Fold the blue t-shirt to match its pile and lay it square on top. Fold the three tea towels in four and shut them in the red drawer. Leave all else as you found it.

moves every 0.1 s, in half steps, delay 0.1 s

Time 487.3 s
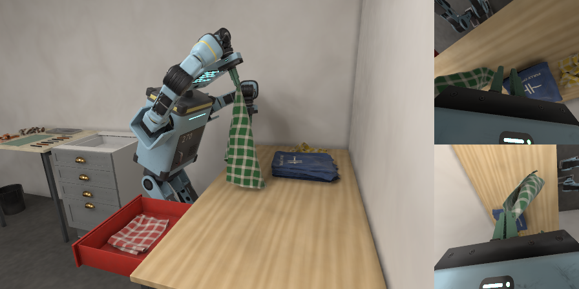C517 R518528565529594483420534549002e454517529 L540597641500600500591500541015e554549717

B502500431
B502500435
B502500440
B502501445
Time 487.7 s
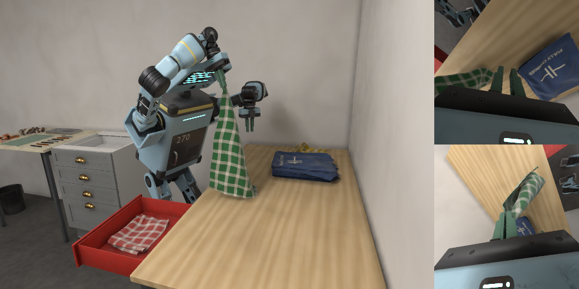C517 R502528549525594477431534564002e432517527 L539597618500600500598500522015e568549690

B501501451
B501500457
B501500464
B501500472
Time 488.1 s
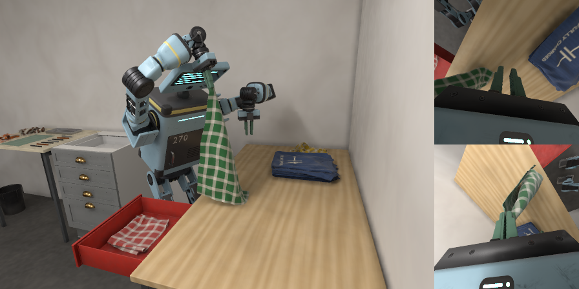C517 R491528541522594474440534572002e420517528 L536597606500600500600500509015e573549675

B501500479
B500500486
hold
hold
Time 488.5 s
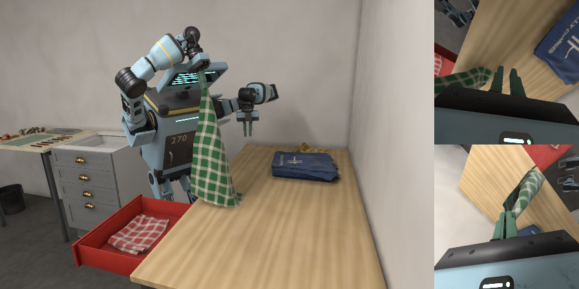C517 R485528538521594473444534575002e413517530 L535597600500600500600500504015e575549666

hold
hold
hold
hold
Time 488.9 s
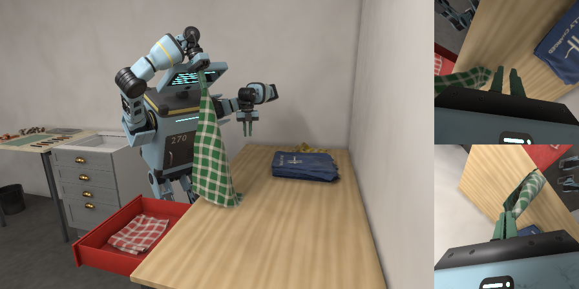C517 R485528538521594473444534575002e413517530 L535597600500600500600500504015e575549666

hold
hold
hold
hold
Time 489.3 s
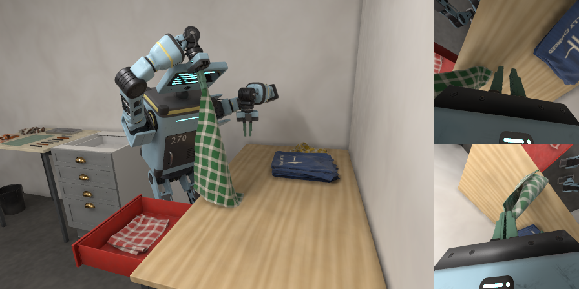C517 R485528538521594473444534575002e413517530 L534597600500600500600500504015e575549666

hold
hold
hold
hold
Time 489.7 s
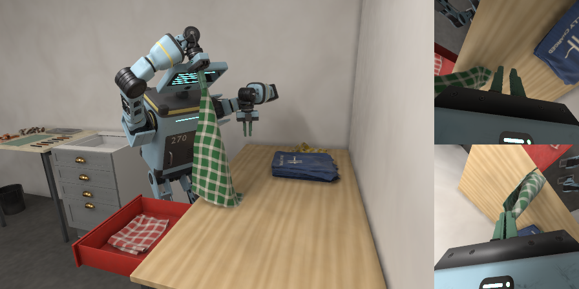C517 R485528538521594473444534575002e413517530 L534597600500600500600500504015e575549666

hold
hold
hold
hold
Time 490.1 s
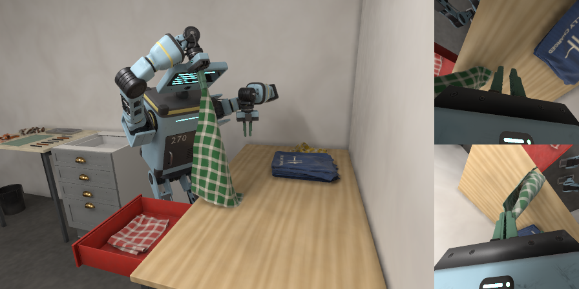C517 R485528538521594473444534575002e413517530 L534597600500600500600500504015e575549666

hold
hold
hold
hold
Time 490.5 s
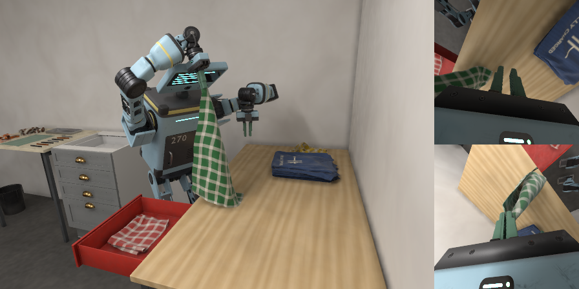C517 R485528538521594473444534575002e413517530 L534597600500600500600500504015e575549666

hold
hold
hold
hold
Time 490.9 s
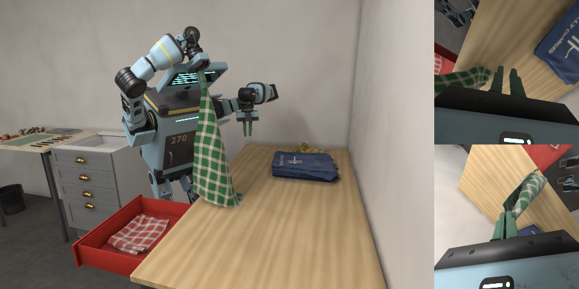C517 R485528538521594473444534575002e413517530 L534597600500600500600500504015e575549666

hold
R505488501499504498500
R512476504497506495500
R516472507497506495500
R516472507497506495500
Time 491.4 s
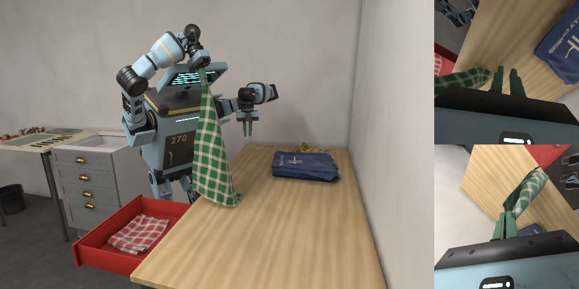C517 R487524539522593471447536576002e414515531 L534597600500600500600500504015e575549665

R516474504496508493500
R515474505498508492500
R516476507499508494500
R514476508497508495500
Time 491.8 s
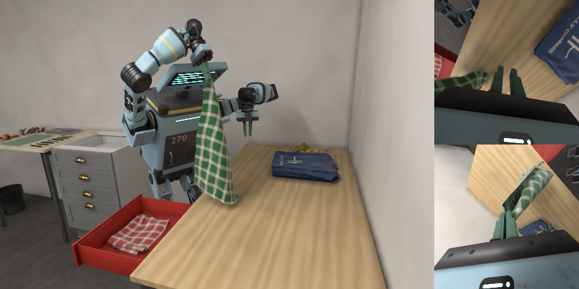C517 R490519540524592468453540579002e417512536 L534597600500600500600500504015e575549665

R515476509497508495500
R515478509498508492500
R515480509498508492500
R515478509499508494500
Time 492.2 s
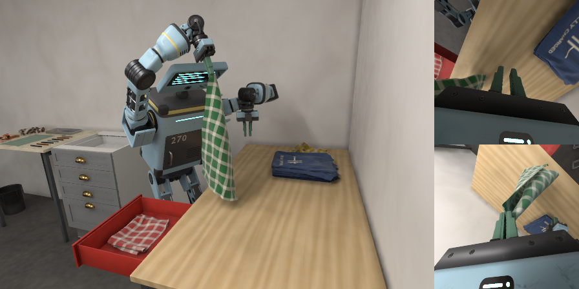C517 R494513542527590464460544581002e420509541 L534597600500600500600500504015e575549665

R515480509499508494500
R516482511498508492500
R516482511498508492500
R516480511499508494500
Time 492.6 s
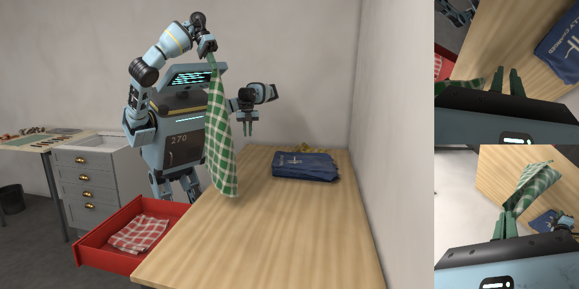C517 R497509544528588462467546582002e423507545 L535597600500600500600500504015e575549665

R517482513499508494500
R516484514498508492500
R517484516498508492500e506488525
R517484516499508491500
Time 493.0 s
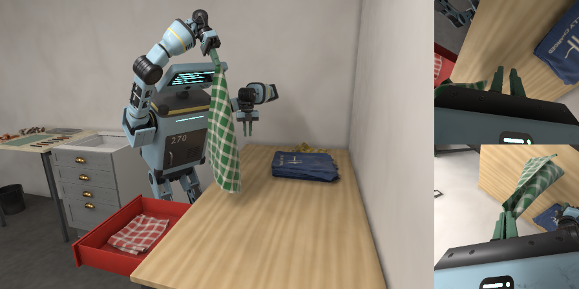C517 R501505548531586459475549584002e426504551 L535597600500600500600500504015e575549666

R517486516499508491500
R517486516499510491500
R516486518498510492500
R515488517498508492500
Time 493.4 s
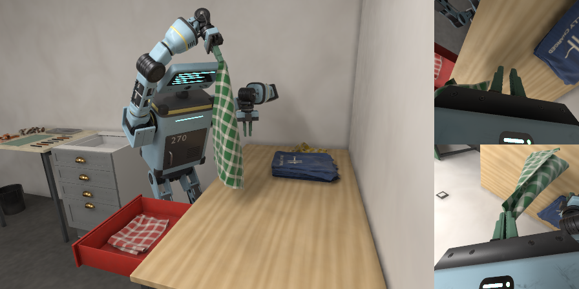C517 R505502551533584456484551585002e428503555 L534597600500600500600500504015e575549666

R509492511
R502496503501502497500
R500500500
hold
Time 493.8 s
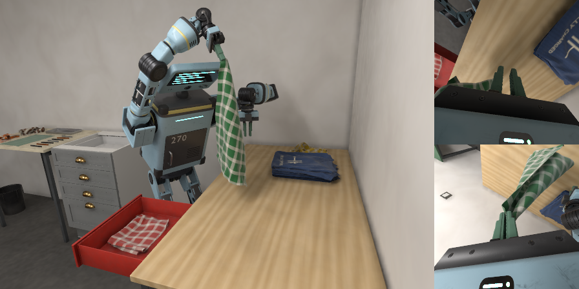C517 R506501553534582455488552585002e430503558 L534597600500600500600500504015e575549666

hold
hold
hold
hold
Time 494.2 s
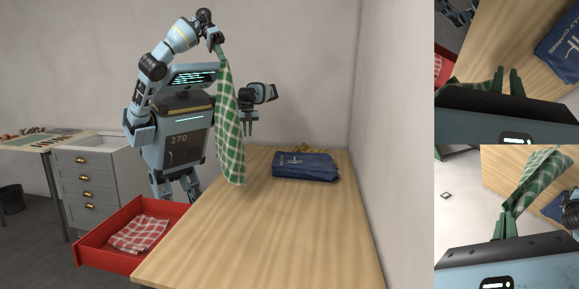C517 R506501553534582455488552585002e430503558 L534597600500600500600500504015e575549666

hold
hold
hold
hold
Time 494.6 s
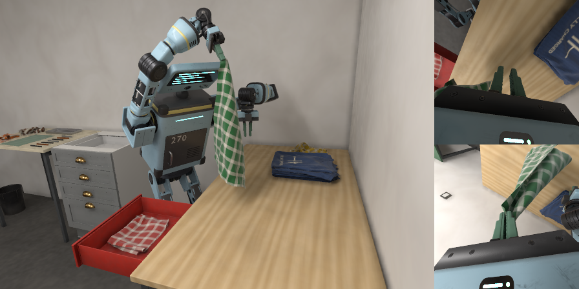C517 R506501553534582455488552585002e430503558 L534597600500600500600500504015e575549666

hold
hold
hold
hold
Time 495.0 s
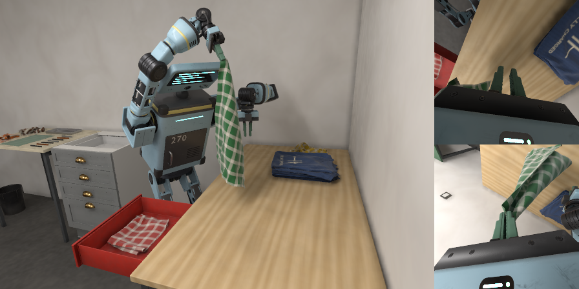C517 R506501553534582455488552585002e430503558 L534597600500600500600500504015e575549666

hold
hold
hold
hold
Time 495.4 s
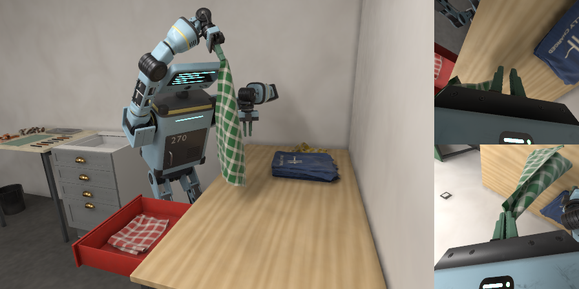C517 R506501553534582455488552585002e430503558 L534597600500600500600500504015e575549666

hold
hold
hold
hold
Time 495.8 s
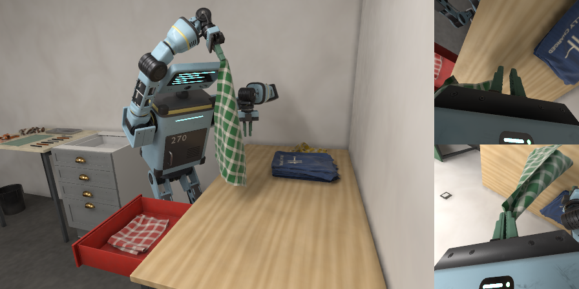C517 R506501553534582455488552585002e430503558 L534597600500600500600500504015e575549666

hold
hold
hold
hold
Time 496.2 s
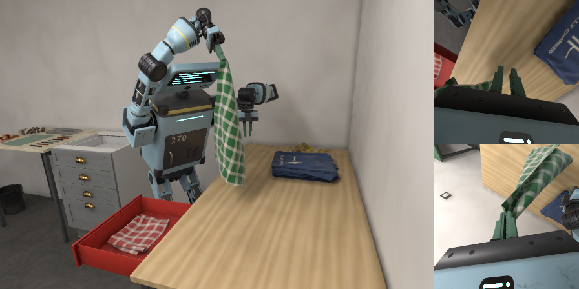C517 R506501553534582455488552585002e430503558 L534597600500600500600500504015e575549666

hold
hold
hold
hold
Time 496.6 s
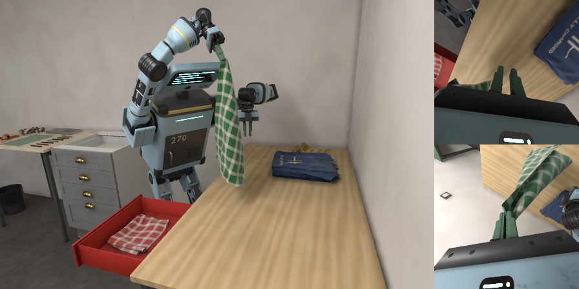C517 R506501553534582455488552585002e430503558 L534597600500600500600500504015e575549666

hold
hold
hold
hold
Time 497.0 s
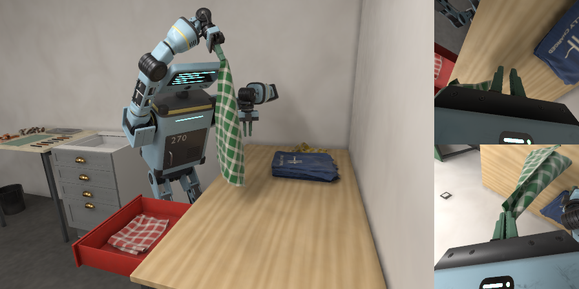C517 R506501553534582455488552585002e430503558 L534597600500600500600500504015e575549666

hold
hold
hold
hold
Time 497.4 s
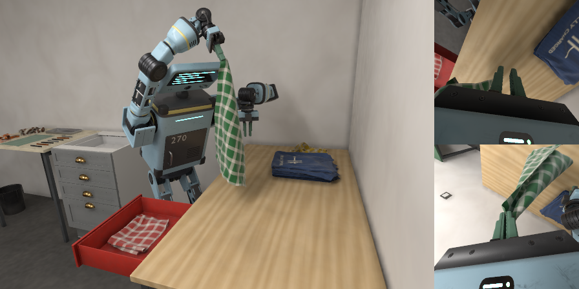C517 R506501553534582455488552585002e430503558 L534597600500600500600500504015e575549666

hold
hold
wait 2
R500502500
R503510498502500499500
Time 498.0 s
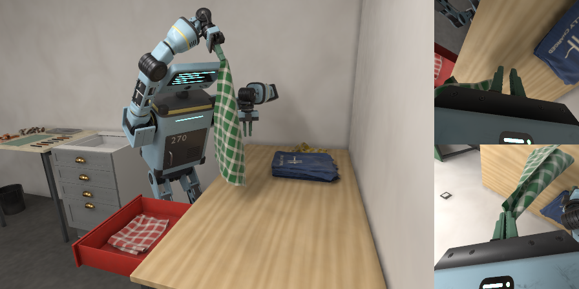C517 R506501553534582455488552585002e430503558 L534597600500600500600500504015e575549666

R504518495503500498500
R505522492502498496500
R507524493504498495500
R507522493505498497500
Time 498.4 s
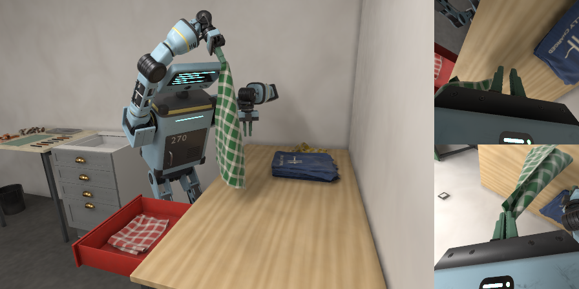C517 R507504552536582456488551585002e429504554 L535597600500600500600500504015e575549666

R510520489503498498500
R513518487502496499500
R517516485501496497500
R520516483502496496500
